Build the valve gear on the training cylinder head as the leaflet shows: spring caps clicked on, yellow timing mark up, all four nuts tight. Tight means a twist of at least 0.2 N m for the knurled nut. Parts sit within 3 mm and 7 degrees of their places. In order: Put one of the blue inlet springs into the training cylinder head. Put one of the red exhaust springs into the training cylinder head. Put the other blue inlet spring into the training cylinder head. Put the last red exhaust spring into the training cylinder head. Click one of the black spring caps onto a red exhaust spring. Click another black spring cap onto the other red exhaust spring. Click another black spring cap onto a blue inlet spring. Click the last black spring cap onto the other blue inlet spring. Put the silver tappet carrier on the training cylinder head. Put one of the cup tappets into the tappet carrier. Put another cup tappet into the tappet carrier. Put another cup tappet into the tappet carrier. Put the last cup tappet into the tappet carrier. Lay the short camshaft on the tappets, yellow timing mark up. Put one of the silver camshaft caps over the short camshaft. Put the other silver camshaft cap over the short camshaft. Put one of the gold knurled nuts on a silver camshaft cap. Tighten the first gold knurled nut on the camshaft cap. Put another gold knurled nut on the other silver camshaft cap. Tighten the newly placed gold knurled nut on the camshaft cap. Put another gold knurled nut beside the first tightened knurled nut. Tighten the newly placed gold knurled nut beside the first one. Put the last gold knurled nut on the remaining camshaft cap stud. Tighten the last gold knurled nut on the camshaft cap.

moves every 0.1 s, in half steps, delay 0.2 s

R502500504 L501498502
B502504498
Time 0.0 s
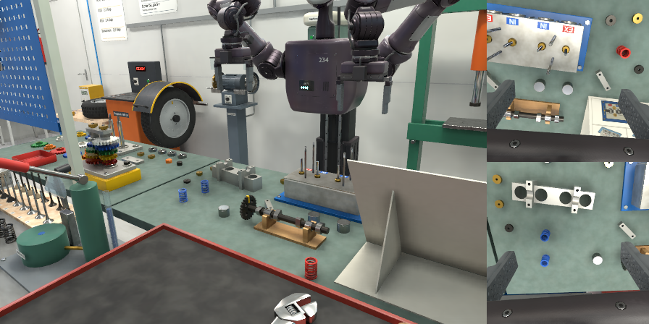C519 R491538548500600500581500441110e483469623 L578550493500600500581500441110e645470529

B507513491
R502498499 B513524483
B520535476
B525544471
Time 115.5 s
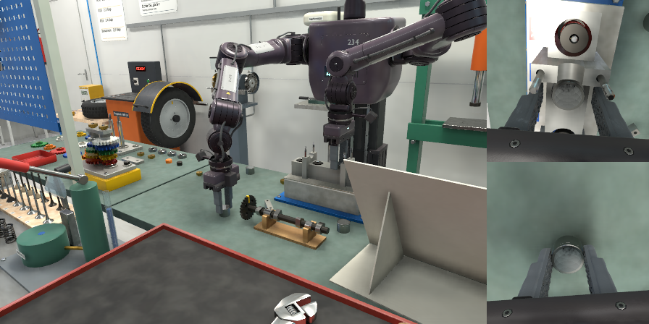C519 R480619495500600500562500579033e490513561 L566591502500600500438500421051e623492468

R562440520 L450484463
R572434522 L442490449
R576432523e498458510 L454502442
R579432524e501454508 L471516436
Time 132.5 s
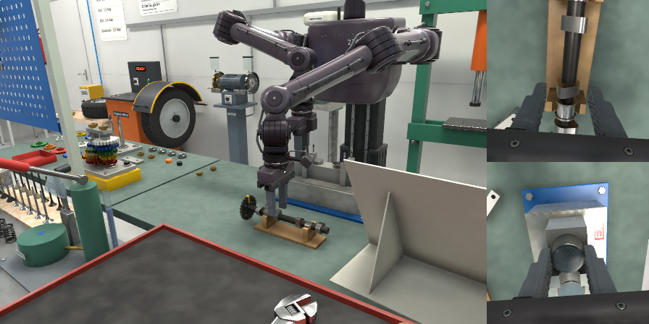C519 R542589522500600500562500579033e491489565 L517610468500600500438500421044e584510486

R502504504 L503508503
R502504504 L503510501
R503506501 L503510501
R503506501 L503508503
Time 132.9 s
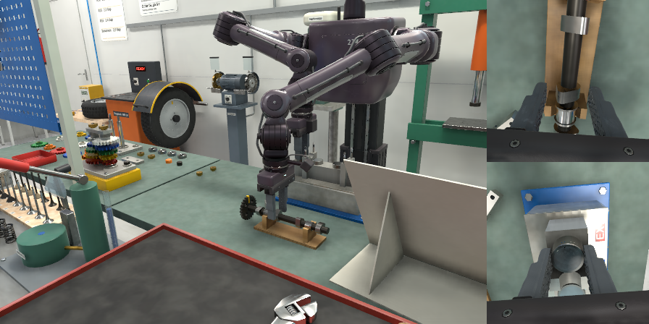C519 R542591522500600500562500579033e491490565 L517613468500600500438500421044e584511486

R503506501 L505508502
R503504501 L505508502
R503502501
hold
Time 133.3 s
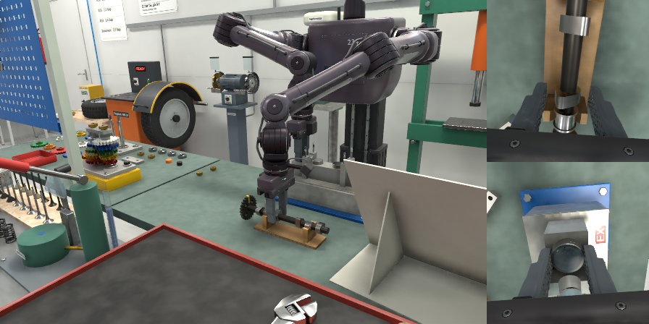C519 R542592522500600500562500579033e491491564 L517615468500600500438500421044e583513487

hold
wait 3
L503496503
hold
hold
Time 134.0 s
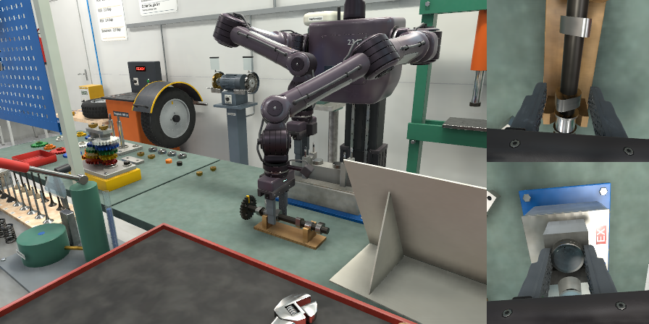C519 R542593522500600500562500579033e491491564 L517616468500600500438500421044e583514487

hold
R501500502500500500519 L505500502500500500460
L505500502500500500460
R503498501 L503498503500500500460
hold
L503498501500500500472
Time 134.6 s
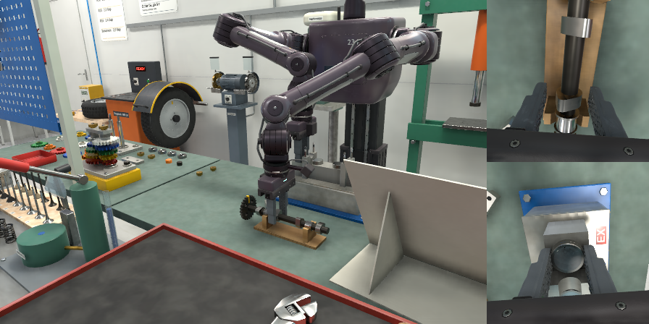C519 R542593522500600500562500579033e491491564 L517616468500600500438500421043e583513487

hold
hold
R501496502
R501482502
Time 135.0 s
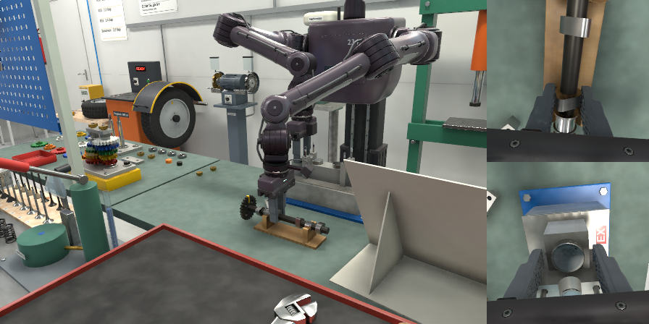C519 R542593522500600500562500579052e491491564 L517616468500600500438500421025e583514487

R501468502e501478508
R492470506
R478482510
R458492515
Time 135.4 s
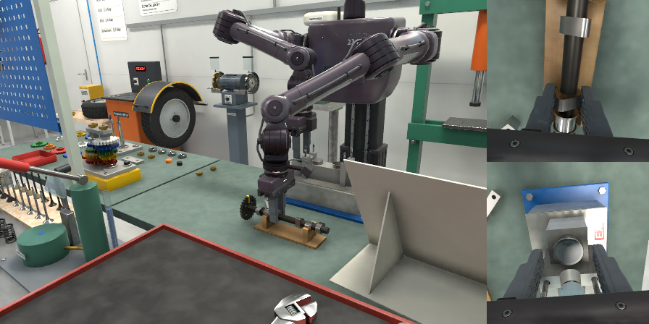C519 R542588522500600500562500579052e491489565 L517616468500600500438500421025e583513487

R438498519 L503496503
R421502525 L503484503
R408504530 L504470505
R405512532e470504570 L508460507
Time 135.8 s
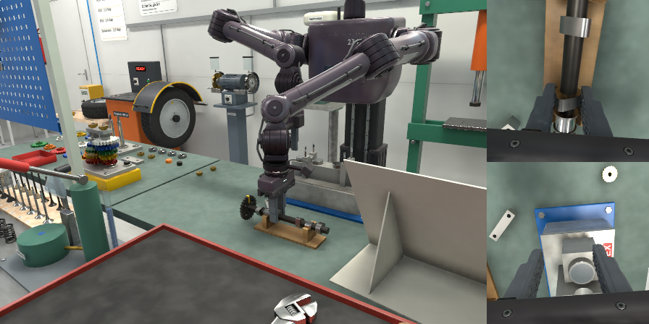C519 R530587525501600500562500579052e486487574 L517616468500600500438500421025e583513487

R405520532 L514458516e511468491
R407522531 L523450527
R407522531 L531446534
R410522530 L538442544
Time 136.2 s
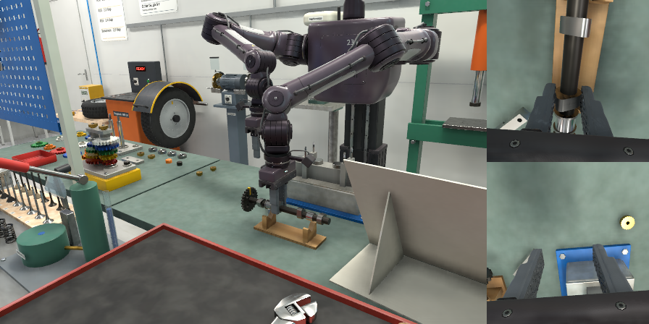C519 R509591532501600500562500579052e479489590 L519609471500600500438500421025e586508484

R418520526 L543436551
R431516522e491526533 L544430555
R448512517e494522520 L545432556
R474506510e498510505 L545432556
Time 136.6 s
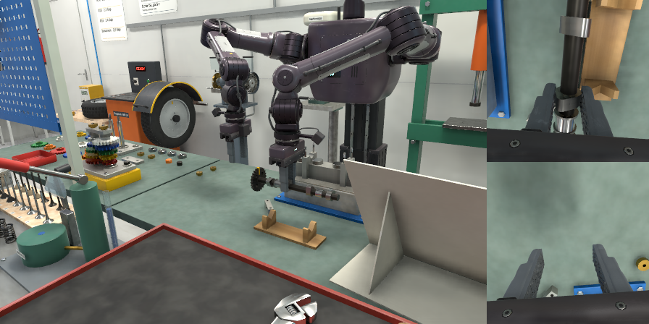C519 R489596539501600500562499579052e476493603 L527597480500600500438500421025e595499478

Re499506494 L544434555
L540438550e524460500
L536444545e518450510
L532450541e516456510
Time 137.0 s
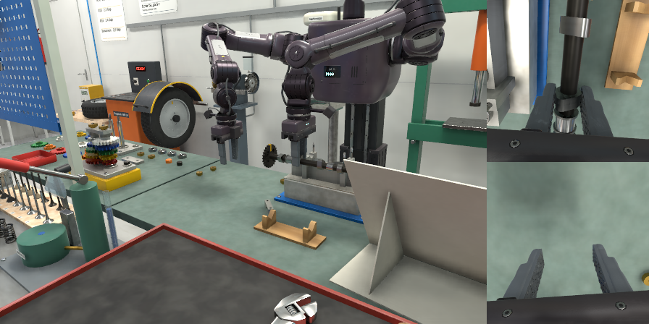C519 R484597540501600500562500579052e475496607 L536583492500600500438500421025e604491475

L527456536e514470507
L525466530e512472508
R503498501 L526476528e509470511
L531488534e506480508
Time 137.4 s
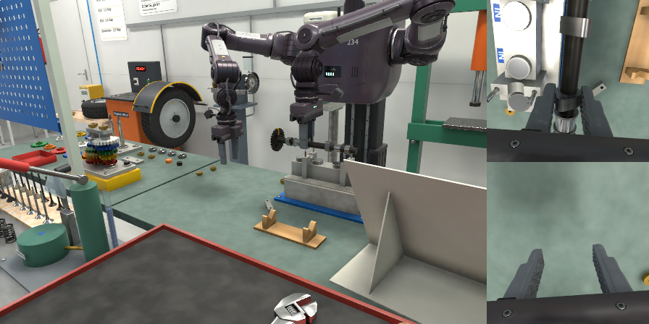C519 R484597540501600500562500579052e475496607 L542574500500600500438500421025e608482476

L533496540e503494503
L533500538e504502498
L529500535e502502499
L524500529e500502500
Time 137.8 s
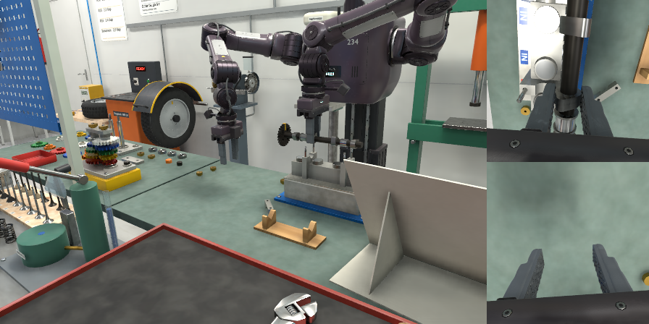C519 R484597540501600500562500579052e475496607 L549574507500600500438500421025e611478477

L519502522e497504499
L512512512e495510498
L507522506e490514498
L503528501e488518497
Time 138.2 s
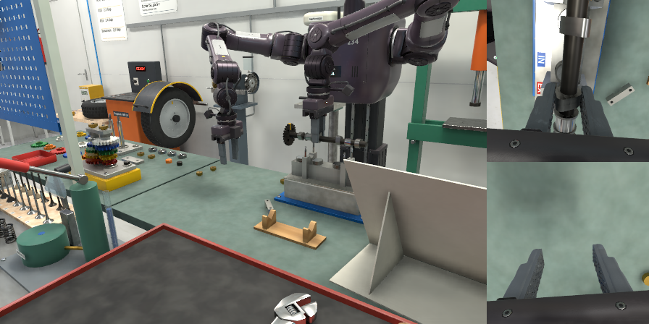C519 R484597540501600500562500579052e475496607 L553575513500600500438500421025e611478476

L503528501e488518497
L504522500e487514501
L504514500e495510498
L505504502e497506499
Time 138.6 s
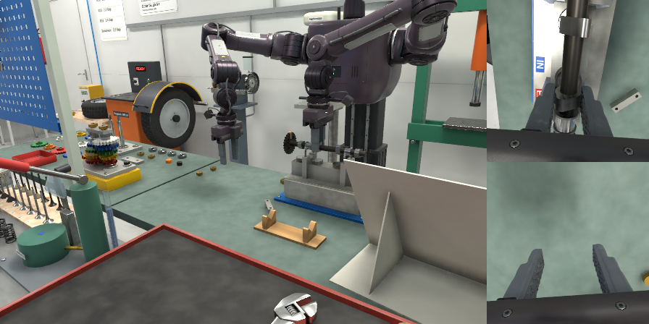C519 R484597540501600500562500579052e475496607 L553582513500600500438500421025e609482475

Le500500500
L503492501
hold
hold
hold
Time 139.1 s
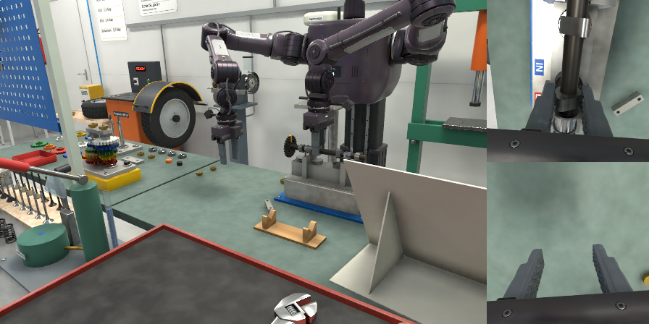C519 R484597540501600500562500579052e475496607 L553585513500600500438500421025e608484475

L503496501
L503500501
L503502501
L503502501
L503502501
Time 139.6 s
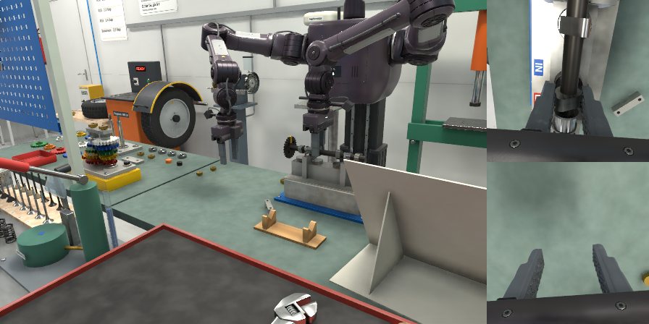C519 R484597540501600500562500579052e475496607 L553586513500600500438500421025e608484475

L503502501500502500500
L504500500
L504498500
L504498500
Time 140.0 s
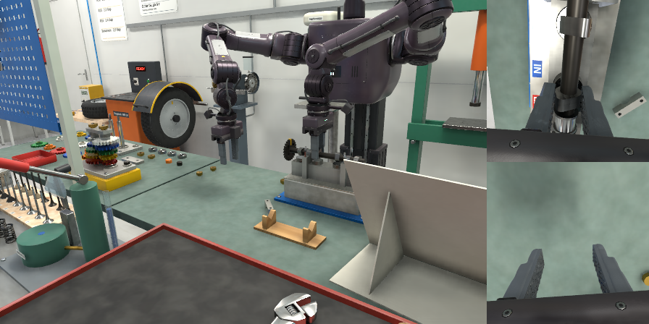C519 R484597540501600500562500579052e475496607 L553588513500600500438500422025e607485475

L504500500
hold
hold
R503498501501500502534 L503500501500500500540
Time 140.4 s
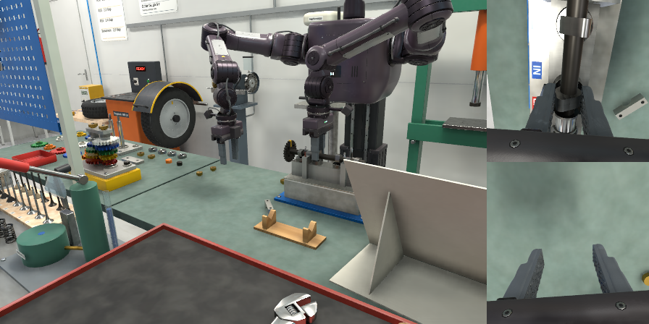C519 R484597540501600500562500579052e475496607 L553589513500600500438500422025e607486475

L503500501500500500540
L503500501500500500540
L503500501500500500540
L503500501500500500539
R505498498 L504496500
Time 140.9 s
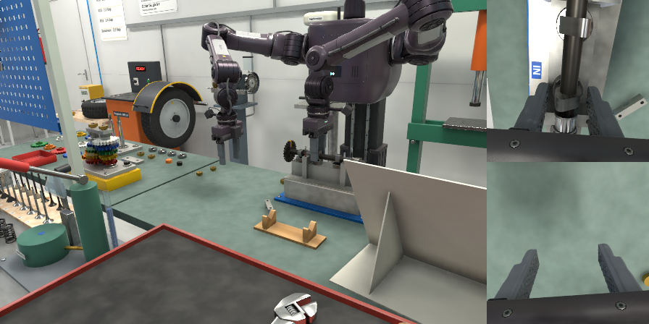C519 R484597540500600500562500579063e475496607 L553589513500600500438500421039e607486475

R514500487500496500500 L505476502
R523504472500490500500 L504454500
R537510455500480500500 L504446500e517466508
R547516439498468501500 L504448500
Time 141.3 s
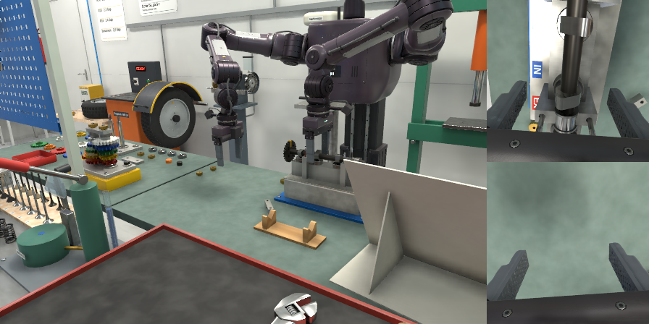C519 R484597539500600500561500579086e475496605 L553587513500600500438500421086e607485475

R553522428498458501500e520500409 L506462495
R557526422500454500500 L509476487
R559526421500454500500 L517488470500496500500
R558526423500454500500 L527494453500490500500
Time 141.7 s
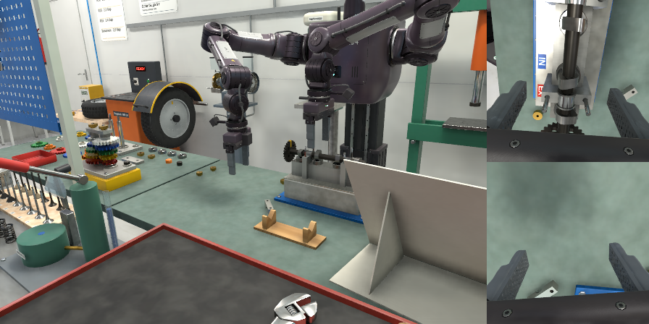C519 R492600529500600500545500589086e477496589 L553577513500600500438500421086e611479476

R550522431498460501500 L539496436500482500500
R546518442498466501500 L546496422498476501500
R541518455498470501500 L549498414498474501500e574508484
R538520467498474501500 L549498414500476500500e570506490
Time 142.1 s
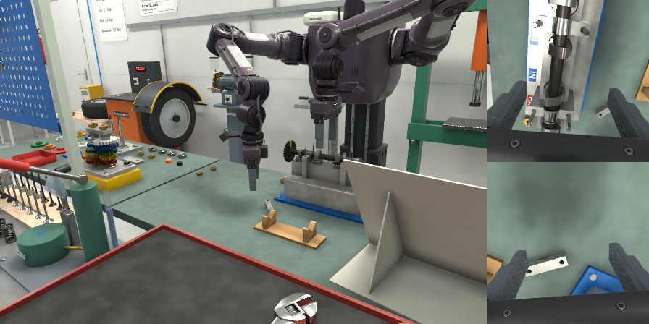C519 R504607509500600500508500600086e485499570 L558575502500600500444500417086e621479473

R528522479500484500500 L545498420500478500500e561508494
R518520487 L540498429500478500500
R509512496 L534506443499482498500
L527518457497484499500
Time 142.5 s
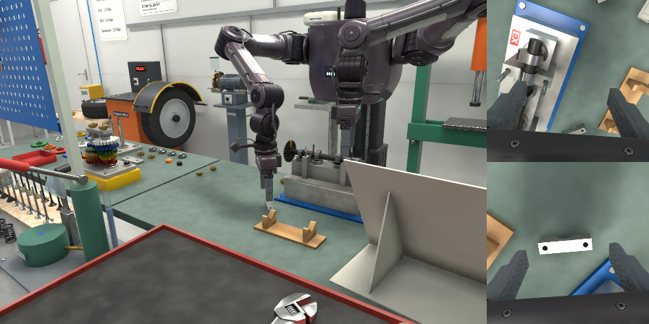C519 R512612501500600501489499599086e491502560 L568575483500600500461500408086e637481470

L526538464498484501500
L527558468500480500500
L531574466500478500500e508534490
R501498502 L533582461498476501500
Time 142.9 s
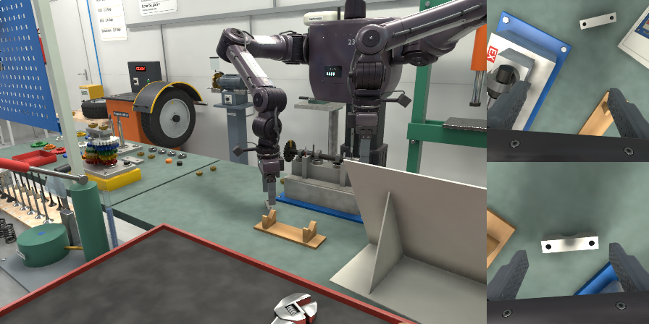C519 R514614500500600501489499599086e492503559 L575580472500600500474500404086e645485469

L535582460498474501500e515552489
L534580463500474500500e513558490
L530570469500480500500e512552492
L523558474498486501500e511548495
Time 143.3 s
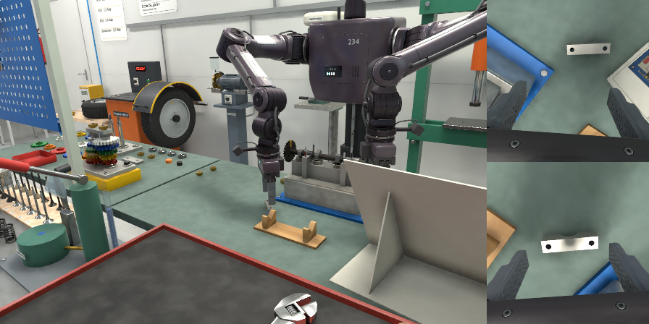C519 R514614500500600500489500599086e492503559 L582597463500600500492500400086e648494467

L516544482498492501500e503534497
L511532491e495524498
L505516498
hold
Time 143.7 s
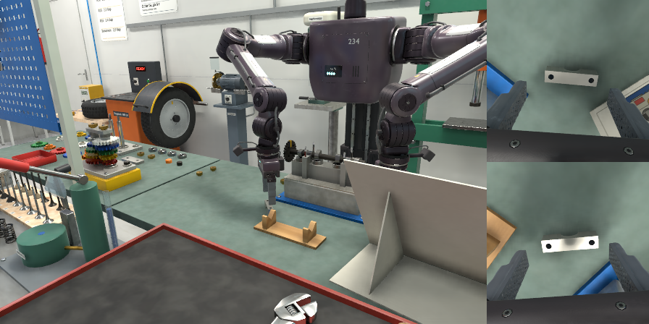C519 R514614500500600500489499599086e492503559 L587611456500600500503500400086e651504465

L499498503
L499498503
hold
hold
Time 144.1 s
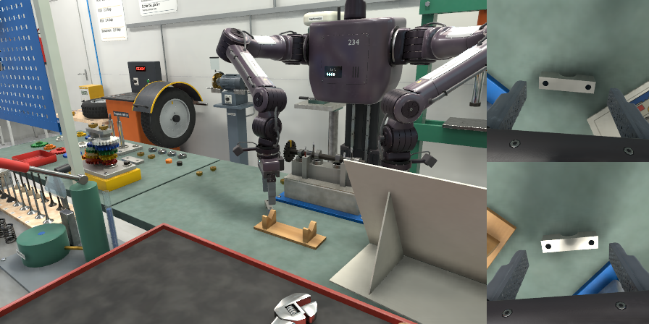C519 R514614500500600500489500599086e492503559 L588614455500600500503500400086e651506465

R498500505 L497498503
L495498504
R498498505
hold
R499498503
hold
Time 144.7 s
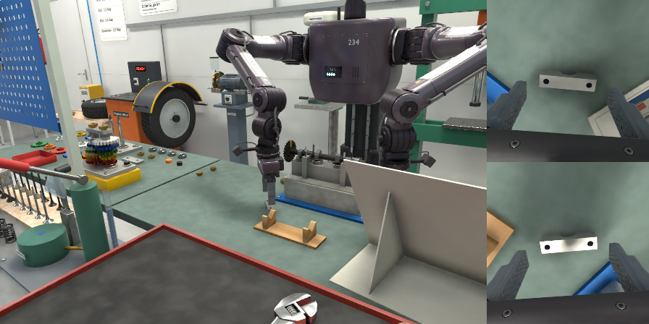C519 R513614500500600501489499599086e492503559 L587614455500600500503500400086e651506465

R499504503
R500518504e504506494
R501530506497500499500
R502532504
R500530504
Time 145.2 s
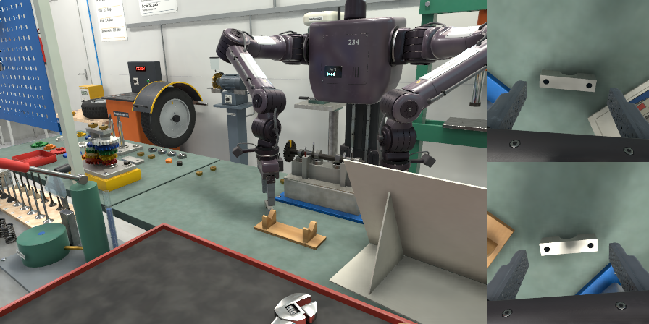C519 R513616500500600500489500599086e492504559 L587614456500600500503500400086e651506465

R500524504
R499516503
R501506502
hold
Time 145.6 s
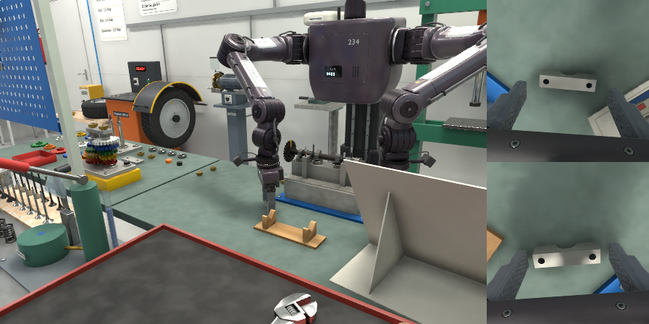C519 R513622500500600500489500599086e493508558 L587614455500600500503500400086e651506465

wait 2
R499498503500500500460
R499498503500500500460
R501498502500500500460
hold
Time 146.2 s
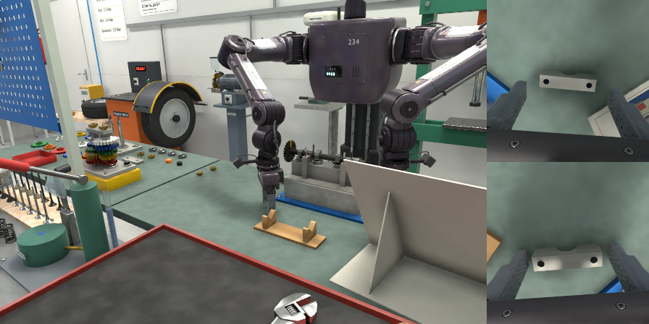C519 R513623500500600500489500599086e493509558 L587614455500600500503500400086e651506465

R500498504500500500460
R500498504500500500490
R499498503500500500490
R501480502500500500490 L499508503499500498500
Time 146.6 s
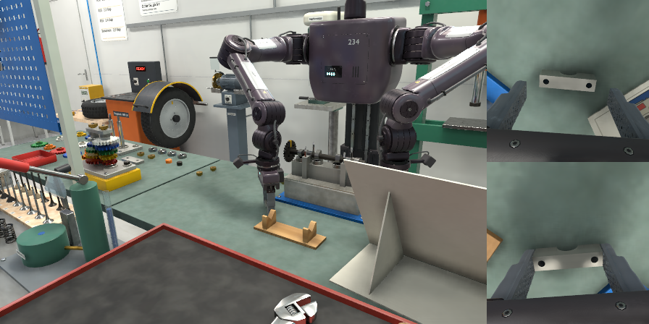C519 R513623500500600500489500599068e493509558 L587614455500600500503500400086e651506465

R502456504 L499524503
R502432505 L499532503e489530496
R508414507 L499532503e489532496
R518404510500510500500 L501526502e488522497
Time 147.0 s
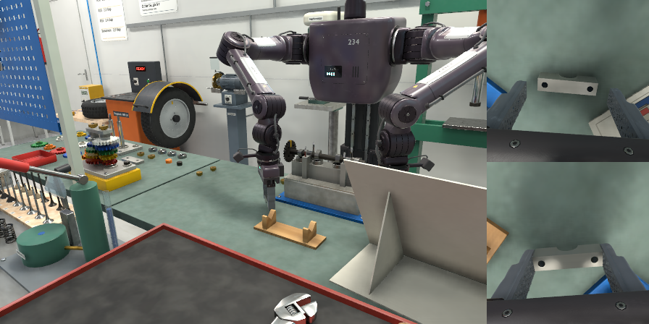C519 R514617500500600500489500599067e492506558 L587617455500600500503500400086e649507465

R523402512500524500500 L501518502
R528406514502534499500e501456513 L502510504
R533414514502536499500e504460509
R535426515500534500500e505470506
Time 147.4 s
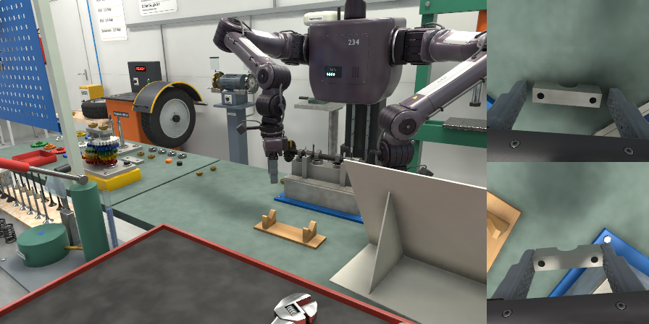C519 R517599502500600499498501600067e490495563 L587623455500600500503500400086e648512465

R535436515500532500500e506476504
R533444514502528499500e510472502
R527452512502522499500e516464502
R527466516500520500500e513472501
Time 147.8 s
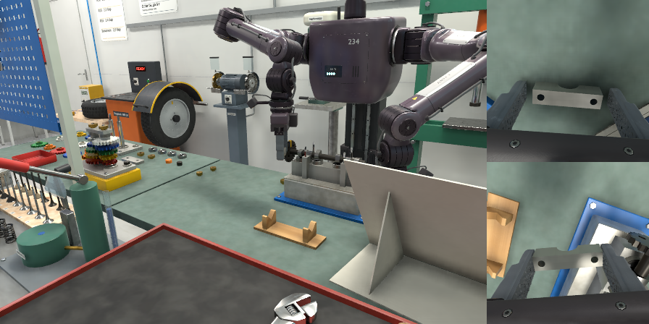C519 R525580504500600499527501596067e491487566 L587623455500600500503500400086e648512465

R531478519500518500500e510478502
R539488528500520500500e511480500
R548496538500526500500e508488499
R550500539499526498500e505498496
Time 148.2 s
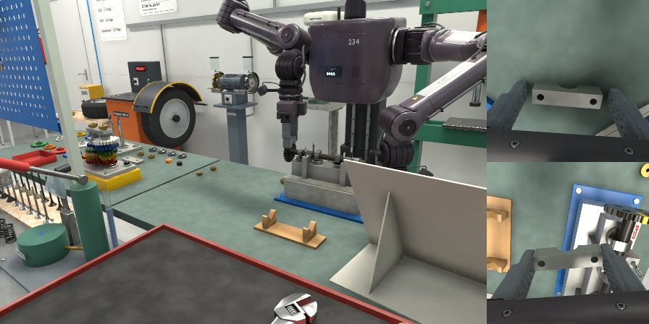C519 R532574507499600500542500591067e493481567 L587623455500600500503500400086e648512465

R548502538501524497500
R539502533502518499500
R531504525500514500500
R523508516
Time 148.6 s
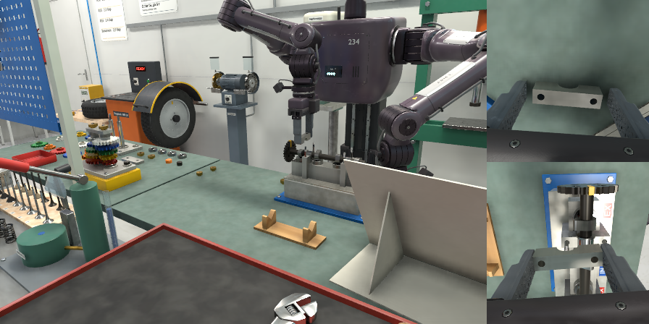C519 R543574515500600500558500581067e495479566 L587623455500600500503500400086e648512465

R512510512
R506508508
hold
hold
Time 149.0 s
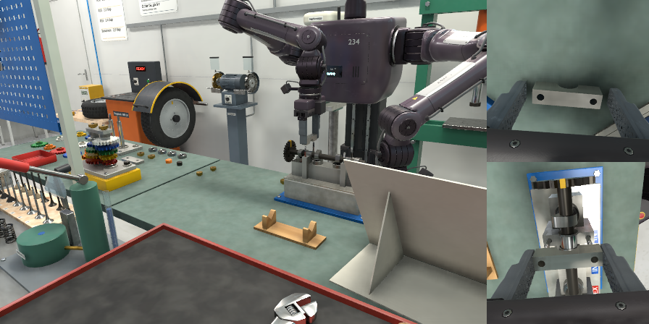C519 R547576517500600500562500579067e495481564 L587623455500600500503500400086e648512465

R499498503
hold
R499500503
R499504503
R499506503
R499506503
R499504503
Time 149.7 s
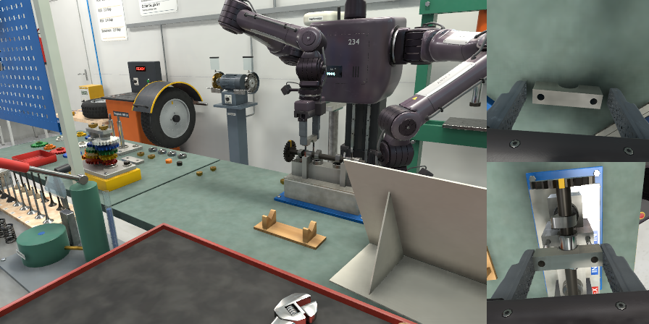C519 R547577518500600500562500579067e495481564 L587623455500600500503500400086e648512465

R499504503
R500506504
R502506504
hold
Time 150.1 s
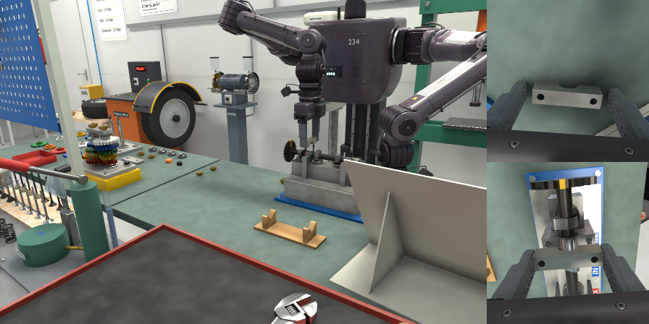C519 R547578517500600500562500579067e495482563 L587623455500600500503500400086e648512465

R499500503
hold
hold
R499506503
R499514503
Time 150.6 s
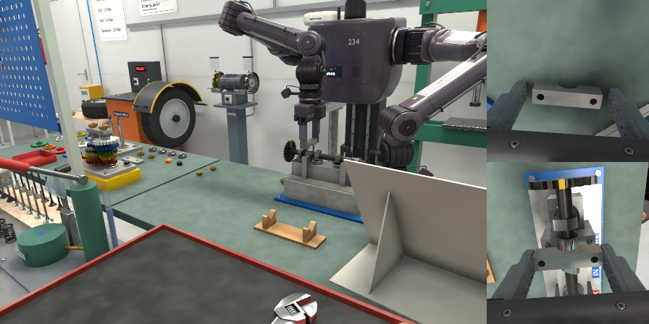C519 R547579517500600500562500579067e495483563 L587623455500600500503500400086e648512465

R502518504
R502516504
R501514502
R499512503
